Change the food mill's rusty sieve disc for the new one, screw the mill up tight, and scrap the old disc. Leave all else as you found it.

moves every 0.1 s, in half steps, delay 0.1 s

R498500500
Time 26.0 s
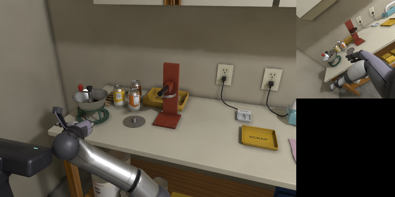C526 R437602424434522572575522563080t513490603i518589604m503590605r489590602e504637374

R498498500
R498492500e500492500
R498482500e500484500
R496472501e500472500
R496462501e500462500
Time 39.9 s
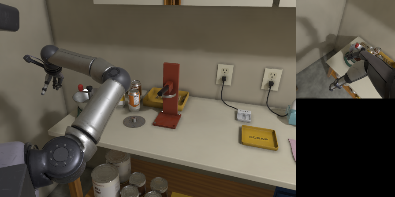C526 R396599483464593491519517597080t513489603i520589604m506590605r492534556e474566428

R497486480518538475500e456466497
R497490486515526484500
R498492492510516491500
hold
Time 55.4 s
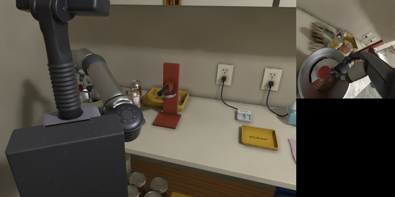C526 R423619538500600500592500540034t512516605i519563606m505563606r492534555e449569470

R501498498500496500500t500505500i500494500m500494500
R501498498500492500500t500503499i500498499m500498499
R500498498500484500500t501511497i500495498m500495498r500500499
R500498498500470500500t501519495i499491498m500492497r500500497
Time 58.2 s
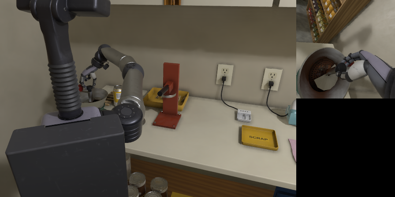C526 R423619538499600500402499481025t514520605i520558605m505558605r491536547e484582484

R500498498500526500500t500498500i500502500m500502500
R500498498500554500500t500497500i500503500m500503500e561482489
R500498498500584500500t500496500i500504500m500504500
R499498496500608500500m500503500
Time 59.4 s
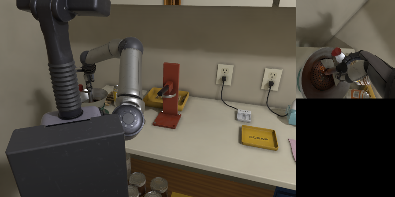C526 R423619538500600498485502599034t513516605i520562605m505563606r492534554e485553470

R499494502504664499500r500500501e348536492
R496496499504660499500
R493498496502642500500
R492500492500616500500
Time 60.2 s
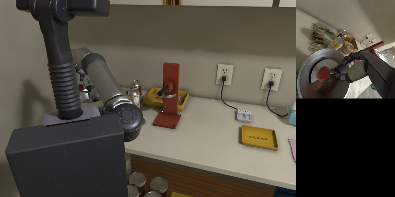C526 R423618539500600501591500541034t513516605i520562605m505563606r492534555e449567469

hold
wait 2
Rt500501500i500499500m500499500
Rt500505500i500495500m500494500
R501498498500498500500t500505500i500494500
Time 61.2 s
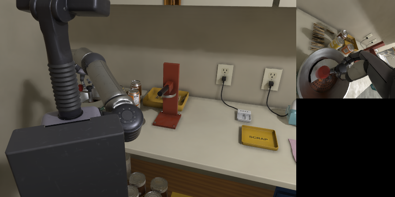C526 R423618539500600500590500544026t513519605i520558605m505558606r492534555e449567469

R500498498500434500500t501521493i499490497m500490496r500500497
R502498500500408500500
R501496498500382500500t501521494r500500498
R501496498500362500500r500500498e619434489
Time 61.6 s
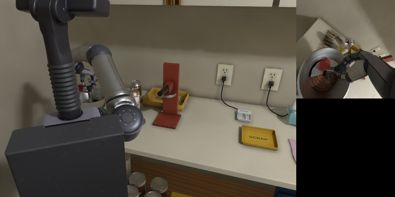C526 R423619539500600500568500573024t513520604i520557605m505557605r492534552e456559467

R500498498498350500500r500500498
R499498496499346502500
R499498496500348502500r500500498e653528534
R499498496502352501500e648570550
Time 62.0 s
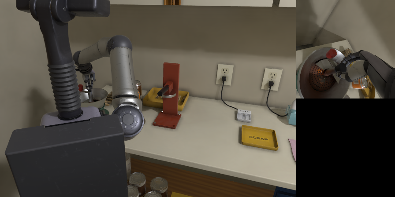C526 R423619538501600499506501600024t514520604i520557605m505557605r492534550e475551467

R500498498502356501500
R500496500502360501500t501520494r500501499
R500496500500362502500
R502496500500358502500
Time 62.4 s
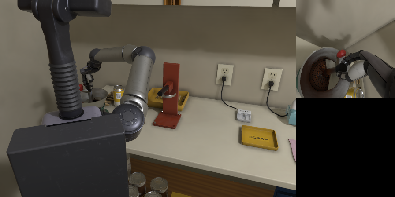C526 R423619538501600499432501574024t513521604i520557605m505558605r492534549e495563475

R502498500501360504500r500501499
R500498500501370506500
R500498498499398504500
R500498498499436504500
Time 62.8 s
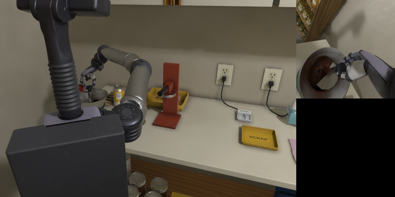C526 R423618539501600500400501500024t514521605i520557605m505558605r492536547e492578482

hold
R500498498500488500500
hold
hold
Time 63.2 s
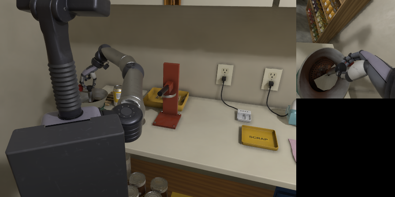C526 R423618539499600500402499481024t514521605i520558605m505558605r492536547e484582484

hold
Rt499511497i499494499m500494498
R500498498500504500500t500501500i500499500m500499500
R500498498500512500500t500499500i500501500m500501500
R500498498500526500500t500498500i500503500m500503500e538498495
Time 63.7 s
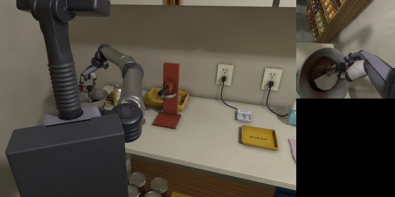C526 R423618539500600500402500481026t514520605i521558605m505558605r492536547e484582484

R500498498502554500500t500497500i500504500m500504500
R500498498502584500500t500497500
R499498496500610500500t500497500r500500501
R498496492500624502500t499498500r500499504
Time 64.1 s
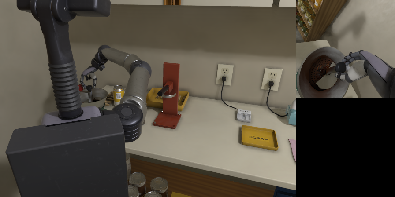C526 R423619539501600500401501512033t514517605i521562605m505562605r492536547e492579482

R496496493500630502500t499499500i499500500r500498505
R496498493501632504500t499500500r500498505
R497498495501636504500r500499504
R500498498500644502500r500500503e392396440
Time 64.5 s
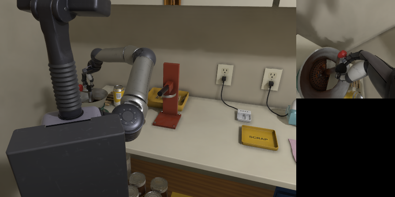C526 R423619538501600499432501574034t513515605i520563605m505563605r492533553e496565476

R502496500502650501500
R502494501504658499500
R501494504506662499500e347498474
R499494502504664499500
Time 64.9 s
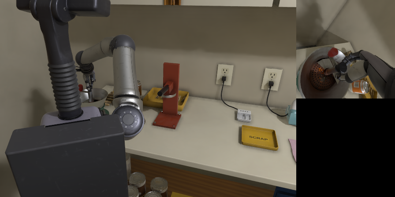C526 R423619538500600498507502600034t513516605i520563605m505563605r492534555e478551467

R496498499504660499500
R492500494502642500500
R490500492500616500500
R490500492498574500500t502503500
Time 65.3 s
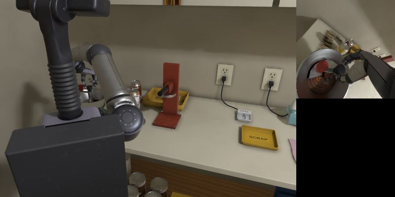C526 R424618539500600501579499561037t511513605i520563605m505563605r492534555e456558467

R494502491498540500500
hold
hold
hold
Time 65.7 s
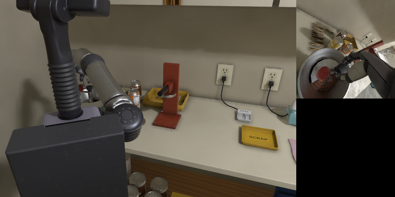C526 R423618539500600500592500540034t513516605i520563605m505563605r492534555e448568469

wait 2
Rt500501500i500499500m500499500
R500498498500498500500t500506500i500495500m500495500
R501498498m500495500
R501498498500494500500t500506500i500495500m500494500
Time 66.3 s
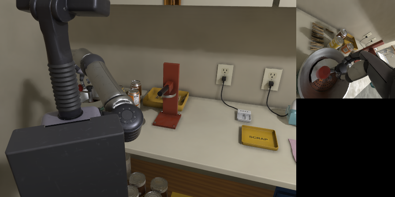C526 R423618539500600500592500540028t513519605i520560605m505560606r492534555e448568469

R501498498500488500500t500504499i500498500m500498499
R500498498500476500500t501512497i499495499m500496498r500500499
R500498498500460500500t501519494i499492498m500492497r500500497e531456492
R500498498500434500500t501521493i499490497m500491496
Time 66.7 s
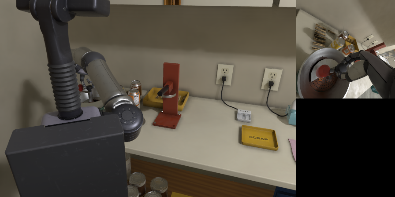C526 R423618538500600500588500547025t513520605i520559606m505558605r492534555e450566469

R502498500500408500500t501521493i499489497m500490496
R502496500500382500500m500490497r500500498e596422480
R501496498500362500500i499491498r500500498
R500496498500350500500m500492498r500500498
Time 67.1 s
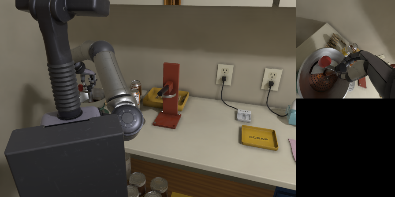C526 R423619539501600500554500584024t513520604i520557605m505557605r492534551e459555466

R499498496500346502500e651490518
R499498496500348502500m500492497r500501498
R500498498500352502500e653572551
R500498498502356501500
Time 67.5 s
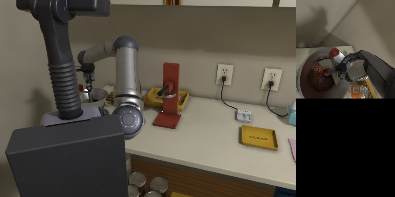C526 R423618538501600499475501597024t514521604i520558605m505558605r492534549e480551468

R500496500503360503500m500490496r500501498
R500496500500362502500
R500496500500358502500
R500496500500360502500
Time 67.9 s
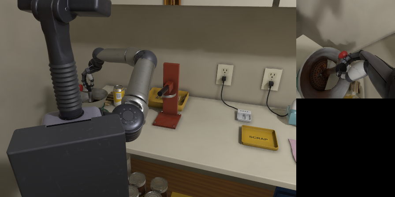C526 R423618538501600499415502552024t513521604i520558605m505558605r492535547e497567477

R500496500501370504500
R500498498499396504500
R499498496499434504500
hold
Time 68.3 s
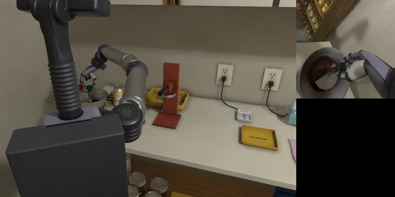C526 R423618539500600500401500489024t515521604i521558605m505558605r492535547e488580483

Rt499521494i498490497m500491497r500501500
hold
hold
hold
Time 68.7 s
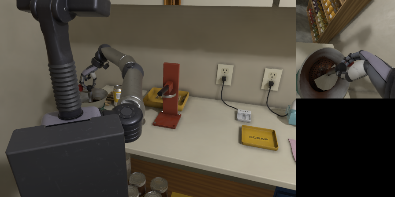C526 R423618538499600500402499480024t514521604i520558605m505558605r492536547e484582484

hold
hold
R497496497
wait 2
R497496497500502500500t499512497i499494499m500495499
R499496496500506500500t500501500i500499500m500499500
R499498496500514500500t500499500i500501500m500501500
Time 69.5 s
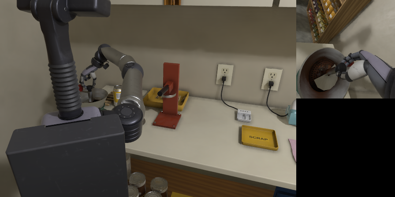C526 R423618538500600500402500480025t514520605i520558605m505558605r492536547e484582484

R500498498502526500500t500498500i500503500m500503500e536496497
R500498498502554500500t500497500i500504500m500504500
R500498498502584500500t500497500i500504500m500504500
R499496496500608500500i500501500m500501500
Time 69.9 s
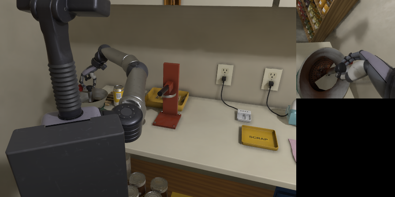C526 R423618539500600500400500499032t513517605i520562606m505562606r492536547e489581483

R498498492500622502500r500499504
R496498493500630502500e516404455
R494498493501634504500r500499504e470386448
R495498495501636504500m500501500r500499504
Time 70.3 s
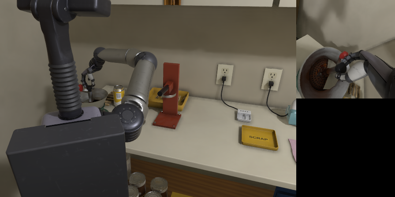C526 R423618538502600500420502560034t513516605i520562606m505562605r492535550e497569478

R500496498503644503500t499500500r500499504
R502496501502650501500r500499503
R503494503504658499500
R501494504504662499500e345500473
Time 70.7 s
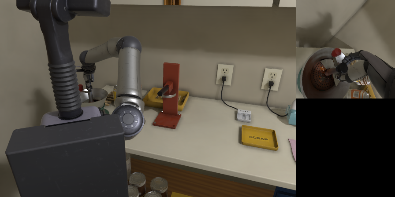C526 R423619538500600498485502599034t513516605i520562606m505563606r492534555e483552469

R498494500504664499500
R495496497504660499500
R494498493502642500500
R490500492500616500500
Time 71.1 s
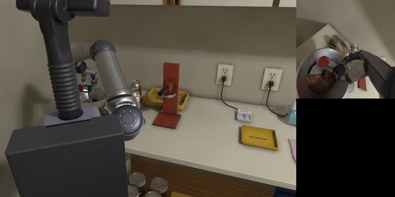C526 R424618539500600500567500574036t511514605i520562606m505563606r492534555e460554465

R491502490498574500500t502502500
hold
hold
R499498494500506500500
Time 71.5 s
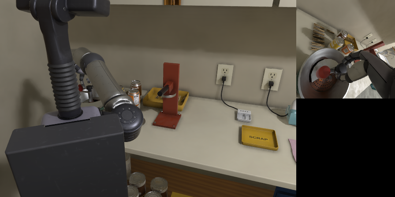C526 R423618539500600500591500541034t513516605i520562606m505563606r492534555e448567469

hold
R500500498
hold
Rt500507500i500494500m500494500
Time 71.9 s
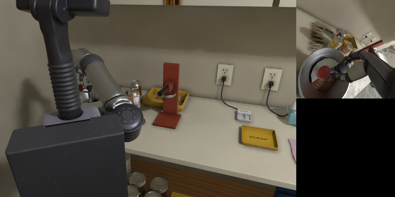C526 R423618538500600500592500540034t513516605i520562606m505563606r492534555e448568469

R502500500500498500500
R502500500500496500500i500494500m500494500
R502500500500494500500t500505499i499497499m500498499
R500500498500488500500t501513496i499494498m500495498r500500499
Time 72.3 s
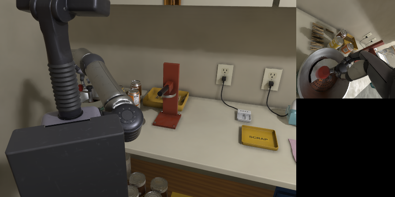C526 R423618538500600500591500541027t513519605i521558606m505559606r492534555e448568469

R500500498500474500500t501521493i498491497m500492496r500500497e522470497
R502500500500456500500t501522493i499490497m500491497
R502498500500430500500
R502498500500406500500r500500498
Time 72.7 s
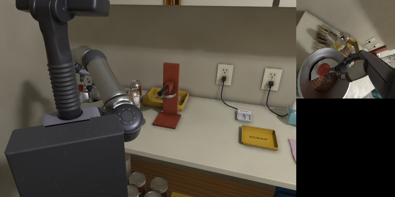C526 R423619539500600500584500554024t513521605i520557605m505558605r492534552e451564468

R502498500500380500500r500500498e594422481
R502498500500360500500r500500498
R501498498500348500500
R500500498500344500500r500501498e651494520
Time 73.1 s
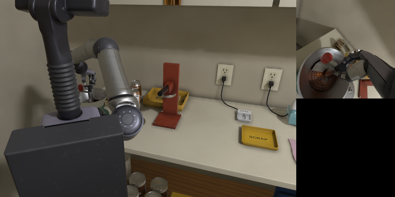C526 R423618539501600499535500594024t513520605i521557605m506558605r492534550e463552465

R500500498500348502500
R500500498500352502500e652574555
R500498498500358502500r500501498
R500498500502360501500
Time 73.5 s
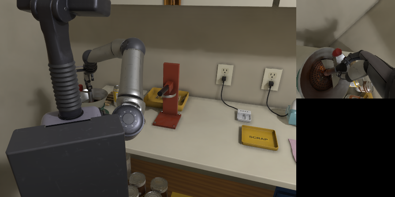C526 R423619538501600499454502589024t513521604i521557605m506559605r492535548e486554470

R502498501502360501500
R502498501501358504500
R502498501499362504500e458602546
R500498500499372504500
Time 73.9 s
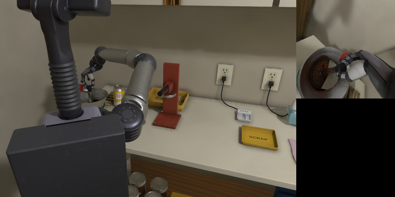C526 R423618538502600500406502533024t513521604i521557605m506558605r492536547e497571479

R500500498499400504500
R500500498499438504500
hold
hold
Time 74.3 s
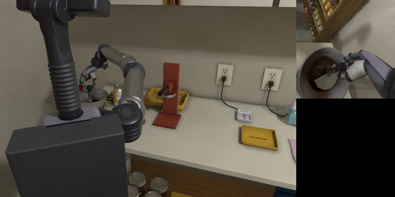C526 R423618539500600501402500482024t514521605i521558605m506558605r492536547e486581483

hold
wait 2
Rt500511497i499495499m500495498
R500498498500504500500t501500500i500499500m500499500
R500498498500514500500t500498500i500501500m500501500
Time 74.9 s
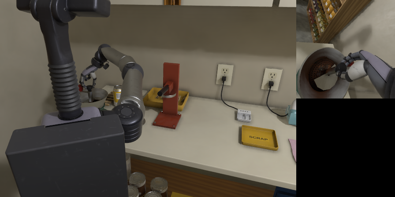C526 R423618539500600500402500480024t514521604i521558605m506558605r492536547e484582484

R501498498500526500500t500498500i500503500m500503500
R501500498500554500500t500497500i500504500m500504500
R500498498500584500500
R499498496500610500500m500501500e575442469
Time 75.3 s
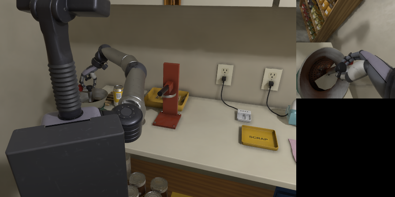C526 R423618539500600500400500493031t514518605i521561605m506562605r492536547e489580483

R499496494500624500500
R496498493500630502500t499499500r500499503
R494498493500632502500i499500500r500498505
R495498495503636503500r500498505
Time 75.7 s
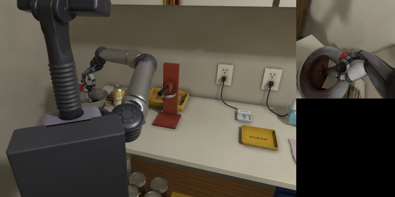C526 R424619539502600500415502553034t514516605i521563605m506563605r492535547e497569478

R500496498502642501500t499500500r500499505
R502494501504650501500r500500504
R503494503504658501500e346458454
R500494502504662499500
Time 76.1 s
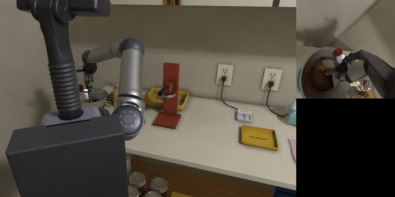C526 R423619538501600498474502597034t513516605i520563605m506563605r492533554e483552468

R498494500504664499500
R495496497504660499500m499500500e365574513
R492498494502642500500
R490500492500616500500
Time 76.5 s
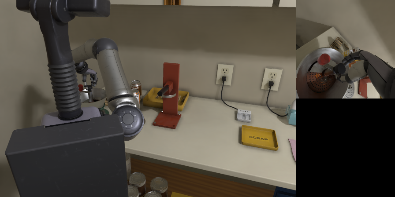C526 R424618539500600500559500581036t512514605i520563605m506563605r492534555e460554465

R492502492498576500500t502503500
hold
Rt500501500
hold
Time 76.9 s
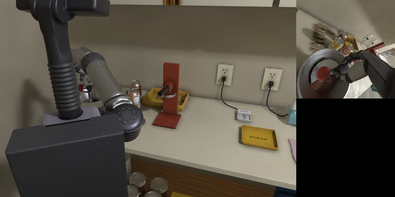C526 R423618539500600500591500542034t513516605i520563605m505563605r492534555e449567469

hold
R500500498
Rt500505500i500495500m500495500
hold
R501498498500498500500t500505500i500495500m500495500
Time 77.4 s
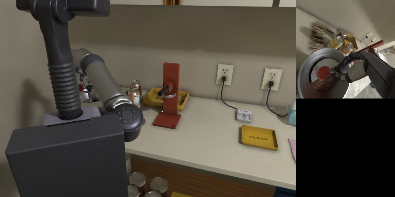C526 R423618539500600500592500540032t513517605i520562605m505562605r492534555e448568469

R501498498500494500500t500500499i500499500
R501498498500488500500t501509498i499496499m500496499
R500498498500474500500t501517495i499493498m500494497r500500498
R500498498500458500500t502522494i499491498m500491497
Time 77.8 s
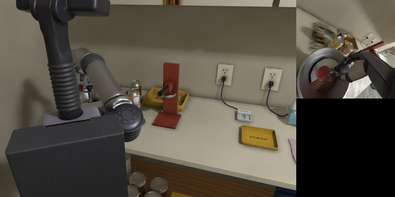C526 R423618539500600500591500542027t513518605i520559606m505558606r492534555e449567469

R501498498500430500500i499491498m500492497r500500497
R502498500500404500500t501520494e571420478
R502498500500380500500r500500498
R501498498500362500500r500500498e621436490
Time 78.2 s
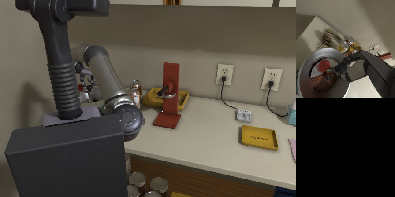C526 R423619539500600499572500569024t513520604i520557605m505557605r492534552e455558466

R501498498500350502500
R500498498500346502500r500500498
R500498498500348502500
R500498498502352501500r500501498e651572553
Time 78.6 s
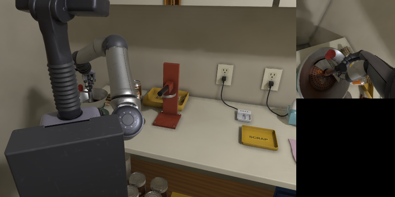C526 R423619538501600499514501599024t514520604i520557605m505557605r492534550e474550466

R500498498502356501500
R502498500502360501500
R502496501500360502500
R502496501500358502500m500491497r500501499
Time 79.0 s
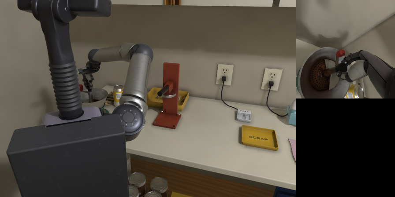C526 R423618538501600499431501572024t513521604i520558605m505558605r492535548e495562475

R500498502501362504500
R500498500499372504500
R500498498499402504500t499519494r500501499
R500498498499438504500
